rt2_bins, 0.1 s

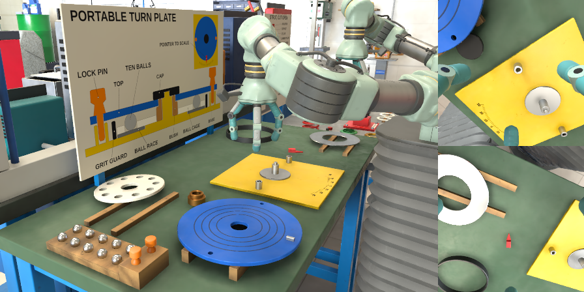R 366 -42 226, 0 1 -100, -5 100 0, 142, tips 0 -82 147, 71 41 147, -71 41 147. L 402 409 154, -1 -1 -100, 99 11 -1, 95, tips 0 60 147, 46 -27 147, -47 -26 147. Base. Camera -100 1143 424, 61 -73 -31, -76 -65 1

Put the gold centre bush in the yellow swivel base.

0 127 111 125 128 128 130 0 128 128 128 128 128 128 128 128 128 137 141 121 128 128 127 117 128 126 128 126 129 128 130 129 128 128 128 128
